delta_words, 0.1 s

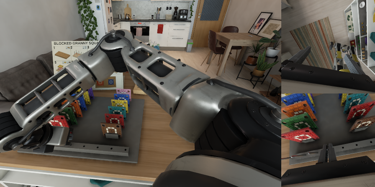R -252 378 292, 5 82 57, 100 0 -9, 5. L -397 207 -204, 0 100 0, 60 0 80, 110. Base. Head -53 34. Camera 448, 0 56 83, 100 0 0

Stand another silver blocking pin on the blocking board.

R up 17 near 1 tipaway 0 close 5 L right 0 B500500500 E501500
